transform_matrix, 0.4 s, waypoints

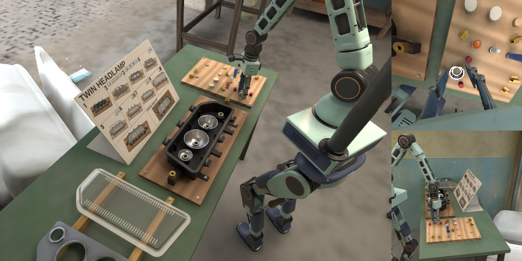R 422 76 30, 0 -1 -100, 91 -42 1, 55. Base. Camera -259 779 765, 56 -37 -74, -49 -87 6
matrix: 0.417 0.909 0.002 0.422 0.909 -0.417 -0.010 0.076 -0.008 0.006 -1.000 0.030; gripper: 0.055
base: 0.000 0.000 0.000

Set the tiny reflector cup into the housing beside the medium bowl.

matrix: 0.418 0.909 0.002 0.422 0.909 -0.418 -0.009 0.077 -0.007 0.006 -1.000 0.030; gripper: 0.033
